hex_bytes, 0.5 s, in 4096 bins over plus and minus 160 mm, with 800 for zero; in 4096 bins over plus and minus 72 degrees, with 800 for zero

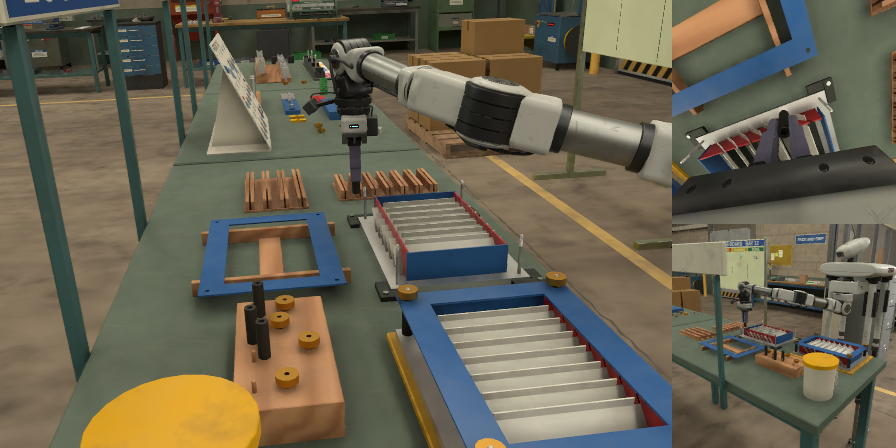R 27 351 1195, 1 100 0, 2 0 100, 14. Base. Camera 488, -1 36 93, 100 3 0

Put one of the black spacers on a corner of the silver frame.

745B4D816800800800FEE800800800
